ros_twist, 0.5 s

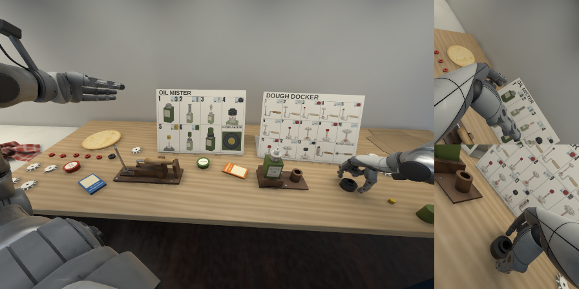R 724 -178 29, 0 -1 -100, 65 76 -1, 39, tips 12 13 134, 16 88 135, 7 47 81, -11 43 71. L 377 546 357, 91 -32 -25, -24 -92 32, 104, tips 9 10 133, 25 -112 135, 6 -113 135, -11 -113 131. Base. Camera 129 47 493, 69 42 -59, 52 -86 0

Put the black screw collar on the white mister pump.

right_twist: {linear: {x: -0.001, y: 0.002, z: -0.012}, angular: {x: 0.00, y: 0.00, z: 0.00}}
right_gripper: {position: 0.014}
right_thumb: {thumb_x: 0.003, thumb_y: 0.016, thumb_z: 0.000}
right_index: {index_x: 0.000, index_y: -0.017, index_z: 0.000}
right_middle: {middle_x: 0.000, middle_y: 0.000, middle_z: 0.000}
right_ring: {ring_x: 0.000, ring_y: 0.000, ring_z: 0.000}
left_twist: {linear: {x: 0.000, y: 0.000, z: 0.000}, angular: {x: 0.00, y: 0.00, z: 0.00}}
left_gripper: {position: 0.104}
left_thumb: {thumb_x: 0.000, thumb_y: 0.000, thumb_z: 0.000}
left_index: {index_x: 0.000, index_y: 0.000, index_z: 0.000}
left_middle: {middle_x: 0.000, middle_y: 0.000, middle_z: 0.000}
left_ring: {ring_x: 0.000, ring_y: 0.000, ring_z: 0.000}
cmd_vel: {linear: {x: 0.000, y: 0.000}, angular: {z: 0.000}}
